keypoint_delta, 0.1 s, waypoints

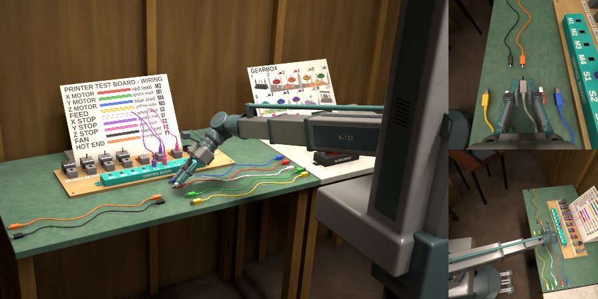R -111 835 1674, -61 71 -36, -51 0 86, 13. Base. Camera 1691, 2 40 92, 100 -4 0

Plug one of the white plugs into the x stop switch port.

R432450468570556555581556532 B500500500
